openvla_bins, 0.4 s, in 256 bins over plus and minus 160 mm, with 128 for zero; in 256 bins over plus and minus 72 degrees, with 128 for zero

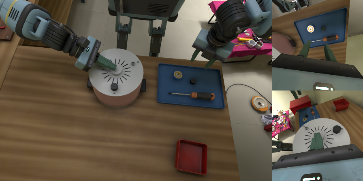R -88 -89 654, 81 40 43, -22 89 -41, 0. L 237 -106 651, -7 40 91, 86 49 -15, 46. Base. Camera 730, 7 -40 -92

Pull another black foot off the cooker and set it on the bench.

128 128 128 128 128 128 0 56 144 112 128 128 128 107 128 128 128
